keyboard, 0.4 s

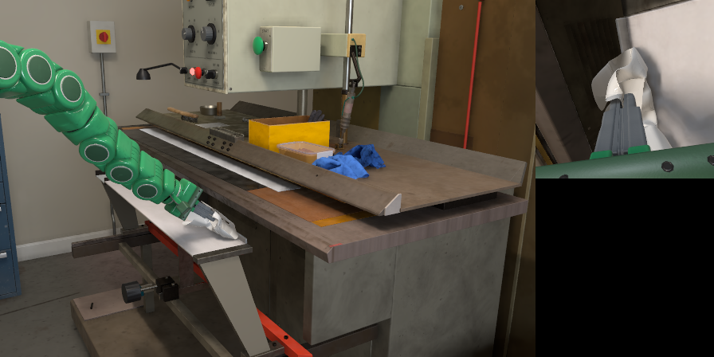R -151 469 1382, 68 59 44, -50 81 -32, 2. Camera 1295, 0 25 97, 100 -1 0

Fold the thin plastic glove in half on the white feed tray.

> d4 f6 w2 z3
